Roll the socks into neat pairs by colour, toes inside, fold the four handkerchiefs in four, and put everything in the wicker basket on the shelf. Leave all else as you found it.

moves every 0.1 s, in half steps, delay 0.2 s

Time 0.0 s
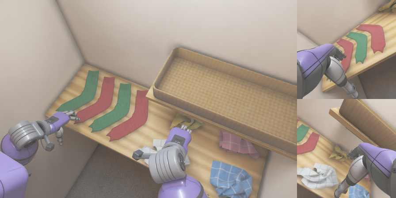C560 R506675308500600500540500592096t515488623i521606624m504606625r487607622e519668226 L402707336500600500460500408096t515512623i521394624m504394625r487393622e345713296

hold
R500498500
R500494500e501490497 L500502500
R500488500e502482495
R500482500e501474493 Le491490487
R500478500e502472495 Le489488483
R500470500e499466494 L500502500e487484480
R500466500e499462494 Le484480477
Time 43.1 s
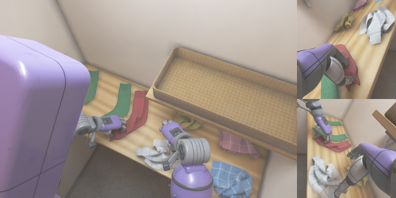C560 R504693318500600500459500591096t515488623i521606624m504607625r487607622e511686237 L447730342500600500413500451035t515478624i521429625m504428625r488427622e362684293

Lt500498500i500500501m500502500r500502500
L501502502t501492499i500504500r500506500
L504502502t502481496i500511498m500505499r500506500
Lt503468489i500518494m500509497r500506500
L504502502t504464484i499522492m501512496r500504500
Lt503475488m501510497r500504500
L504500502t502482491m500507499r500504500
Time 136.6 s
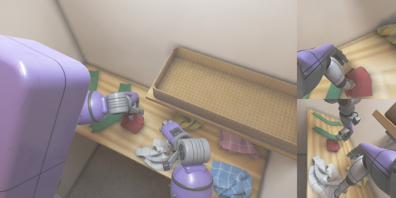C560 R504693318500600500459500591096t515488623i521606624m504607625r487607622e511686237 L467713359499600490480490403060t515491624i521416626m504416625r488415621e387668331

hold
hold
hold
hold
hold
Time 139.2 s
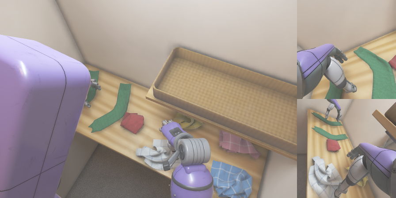C560 R504693318500600500459500591096t515488623i521606624m504607625r487607622e511687237 L418711378518598501466507406078t514500624i521407626m504407625r488406621e377689291

L388522485506492515500e488502454
L406516484505494513500e491500464
L429510485504494511500e494498473
L449508487500496509500e495500480
L474504494500498504500
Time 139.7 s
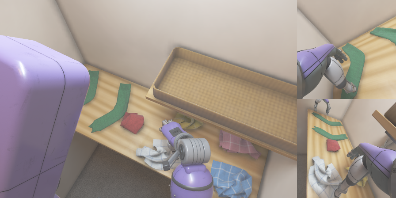C560 R504693318500600500459500591096t515488623i521606624m504607625r487607622e511686237 L387716375505600508473509404078t514500624i521407626m504407625r488406621e373690277

hold
hold
hold
hold
L497504499t501499500m500501500r500501500e492498498
L496510500t501495500i500504500m500505500r500505500e484496495
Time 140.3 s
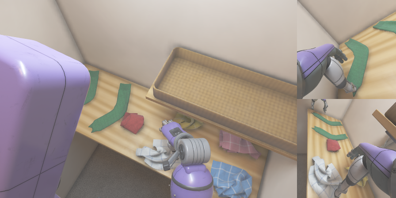C560 R504693318500600500459500591096t515488623i521606624m504607625r487607622e511686237 L383717374503600508473509404078t514500624i521407626m504407625r488406621e372690276

L495514498
L497512499t500495500i500506500m500505500r500505500
L496510500t500495500m500505500r500505500
L496512500t500495500i500506500m500505500r500505500
L495512498t500495500m500505500r500505500
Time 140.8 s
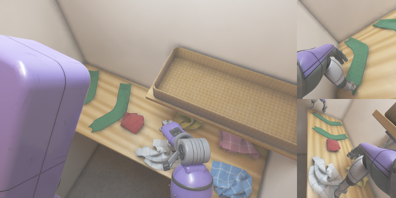C560 R504693318500600500459500591096t515488623i521606624m504607625r487607622e511686237 L382719374503600508473509404067t515495624i521412626m504412625r488412621e370689275

L496512500t500494500i500506500m500505500r500505500
L496512500m500505500r500505500
L496512500t500494500i500507500m500507500r500507500
L495512498t500491500
L496512500t500496500i500505500m500505500r500505500
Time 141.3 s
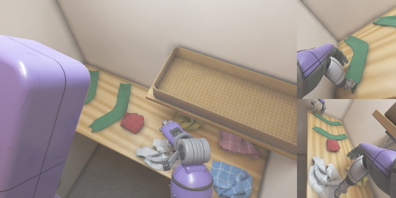C560 R504693318500600500459500591096t515488623i521606624m504607625r487607622e511686237 L381723374503600508473509404051t515486624i521420626m504421625r488421621e370689274

L497512499t500497500i500505500m500505500r500505500
L500512500t500501500i500501500m500501500
L500512500t500490498i500506499m500503499
L500510500t500499500i500502500m500501500
L500510500t500494499i500505499m500502499
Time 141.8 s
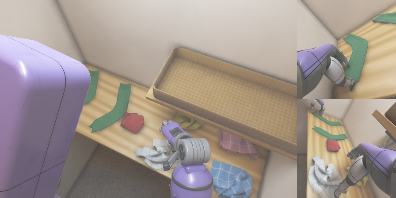C560 R504693318500600500459500591096t515488623i521606624m504607625r487607622e511686237 L380726374503600508473509404038t515480624i521426625m504427625r488428621e370689274

L500510500t501486497i500509498m500505499
L500506500t500501500i500499500m500500501
Lm500499501
hold
hold
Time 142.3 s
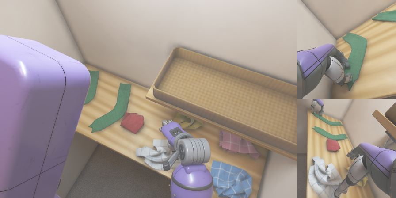C560 R504693318500600500459500591096t515488623i521606624m504607625r487607622e511686237 L380728374503600508473509404025t516471623i521432625m504430625r488428621e370689274

L500504500
L500508500498500501500
L500510500
L500508500498500501500
L500506500
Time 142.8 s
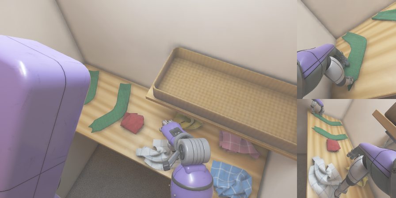C560 R504693318500600500459500591096t515488623i521606624m504607625r487607622e511686237 L380729374502600508473508404034t515478624i521428625m504428625r488428621e370689274

L500506500
L500506500t500501501
L500506500498500501500
Lt500498501i500502500m500502500r500502500
Lt500495499i500503499r500506500
L500506500t501488498i500507499m500504499
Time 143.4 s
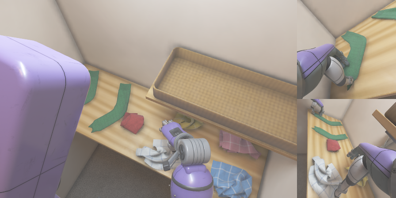C560 R504693318500600500459500591096t515488623i521606624m504607625r487607622e511686237 L380730374502600507473507404034t515478624i521428625m504428625r488428621e370689275

Lt501483496i500509498m500505498r500505500
Lt501488497i500506499
Lt500495499m500503500r500503500
Lt499503501i500500501r500503500
Lt499505502i500498501r500503500
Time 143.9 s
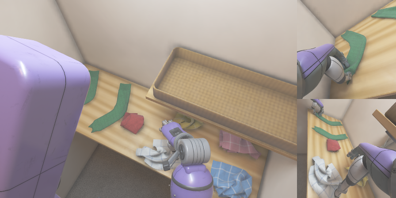C560 R504693318500600500459500591096t515488623i521606624m504607625r487607622e511686237 L380730374502600506473507404012t516463621i521437623m504434624r488435621e371689274

Lt499505502
Lt499506502i500497501m500499501r500498500
Lt499507502i500499501m500500501r500496500
L500502500t499507502i500499501
Lt500504501r500502500
L501504502t500496499i500503499m500502499r500506500
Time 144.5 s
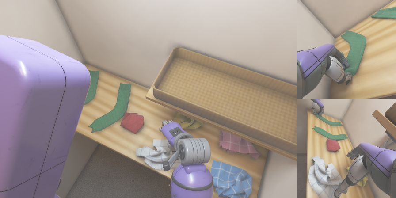C560 R504693318500600500459500591096t515488623i521606624m504607625r487607622e511686237 L380730374502600507473507404017t515467623i521435625m504434625r488436621e371689274

Lt501488497i500507498m500504498
Lt502484495i499509497m500505498
hold
Lt501494498r500501500
hold
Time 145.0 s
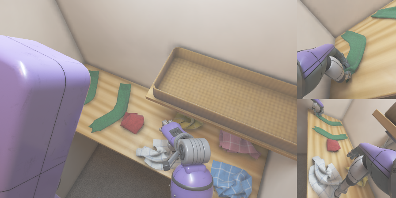C560 R504693318500600500459500591096t515488623i521606624m504607625r487607622e511686237 L380730374502600506473507404005t516459621i521441624m504438624r488440621e371690275

Lt500495499i500504499m500502500
Lr500501500
Lt501494498i500505499
Li500506499m500503500r500502500
hold
L501500502t500493497
Li500506498m500503499r500502500
hold
L500502500t501492497i500507498
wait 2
Lm501503499
Lt500491497
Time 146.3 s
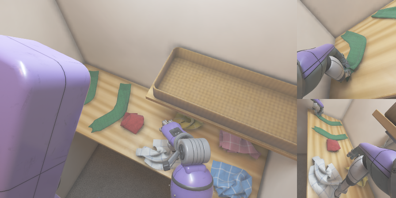C560 R504693318500600500459500591096t515488623i521606624m504607625r487607622e511686237 L381730374502600507473507404001t516457622i521442625m504442624r488444621e371690275

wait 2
L504488502r500501500
L507476505t500491497m500504499
L508468507
L507468505
L507468505t500490496i500508497
L508466507r500501500
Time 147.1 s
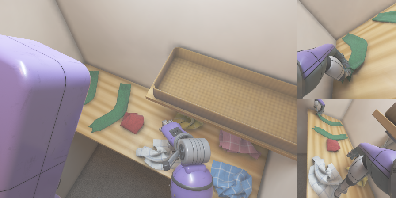C560 R504693318500600500459500591096t515488623i521606624m504607625r487607622e511686237 L382726375502600507473507404000t516457622i521441625m504442625r488445621e371690276

L512460509502500499500
L518450515505498497500i499509497
L521448516506498499500
L522446515506498499500
L523446517506498499500e515502526
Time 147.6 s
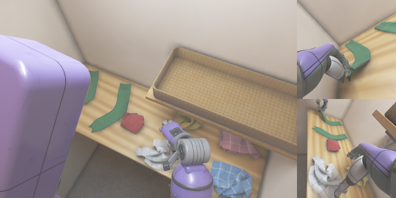C560 R504693318500600500459500591096t515488623i521606624m504607625r487607622e511686237 L385715378503600509474509404000t516457622i521441625m504442625r488446621e371689279

L522446518505498497500e517502530
L521448516505498497500
L521446516506498499500
L522448515504498500500
L523446517506498499500m500504498
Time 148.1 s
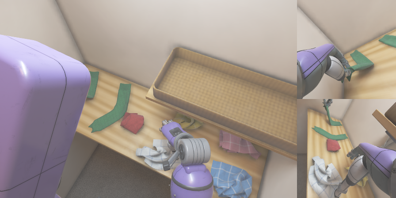C560 R504693318500600500459500591096t515488623i521606624m504607625r487607622e511687237 L391700382504599515476515404000t516457622i521441625m504442625r488446621e374690287

L526446522510498497500
L527448528512496498500
L531446531514496497500
L531446531514494497500
L531446531514494497500
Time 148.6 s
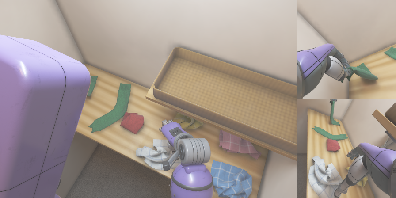C560 R504693318500600500459500591096t515488623i521606624m504607625r487607622e511687237 L398686389505597523479524405000t516457622i521441625m504442625r488446621e378688296

L531446531514496497500
L531446531515496498500
L530448529515496498500
L532450523514496497500
L532454516512496498500
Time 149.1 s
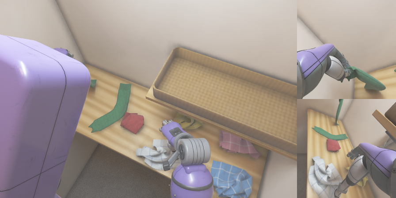C560 R504693318500600500459500591096t515488623i521606624m504607625r487607622e511687237 L405674396506594534484535408000t516457622i521441625m504442625r488446621e383687304

L532454512511496499500
L531456510509496500500
L532456512508498498500e515486526
L533460509508498498500e501486527
L539474501506498499500e505490518
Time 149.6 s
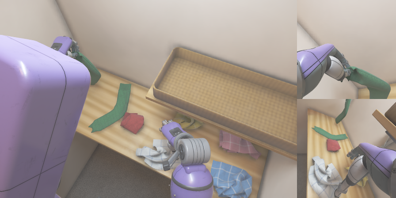C560 R504693318500600500459500591096t515488623i521606624m504607625r487607622e511687237 L414661401506590543487544411000t516457622i521441625m504442625r488446621e390684311

L546492492e517498506
L553498488e514498504
L552500487e504496507
L552500487e508496507
L550500488e520498503
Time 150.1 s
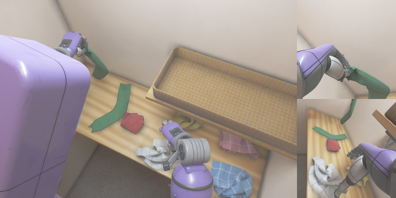C560 R504693318500600500459500591096t515488623i521606624m504607625r487607622e511687237 L426657400506588547489547412000t516457622i521441625m504442625r488446621e392682315

L552500487e517496506
L552500487e509492511
L552502487e510492513
L550500488e511492512
L552500487e511490515
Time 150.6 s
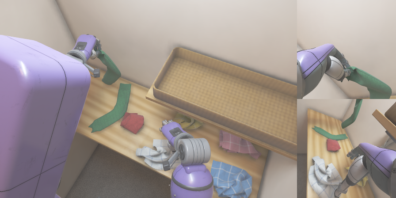C560 R504693318500600500459500591096t515488623i521606624m504607625r487607622e511686237 L439657396506588547489547412000t516457622i521441625m504442625r488446621e396680317

L550498488e515488514
L550502488e515488514
L550500488e512488516
L539504492e510490513
L525506495
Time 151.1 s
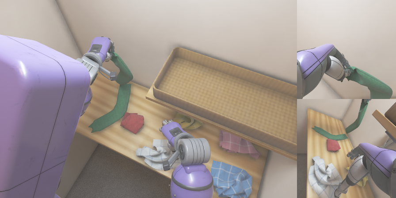C560 R504693318500600500459500591096t515488623i521606624m504607625r487607622e511686237 L452657393506588547489547412000t516457622i521441625m504442625r488446621e399678321

L520508498e505498502
L520508498e501496506
L520508498e499492510
L517508497e498494508
L511504499e498496505
